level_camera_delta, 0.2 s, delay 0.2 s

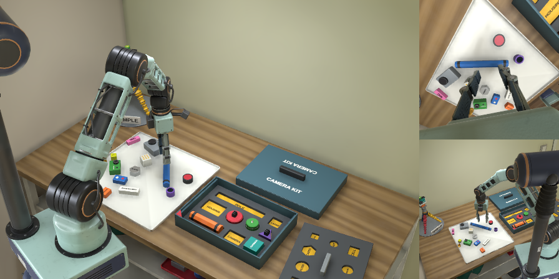R -169 1200 1538, 1 100 0, 29 0 -96, 51. Base. Camera 1307, 0 59 80, 100 1 0

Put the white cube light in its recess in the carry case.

R432511562501484500500 B500500500
